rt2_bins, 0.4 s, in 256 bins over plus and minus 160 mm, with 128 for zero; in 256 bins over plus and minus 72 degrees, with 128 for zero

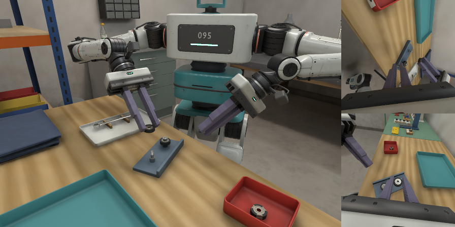R 493 -59 901, 40 61 -68, 83 -55 0, 31. L 417 80 876, 32 -67 -67, 55 -45 71, 12. Base. Camera 964 186 1175, -85 -33 -42, -36 93 0

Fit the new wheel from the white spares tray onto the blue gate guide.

0 150 145 127 130 127 121 211 128 128 128 128 128 128 237 128 128 128
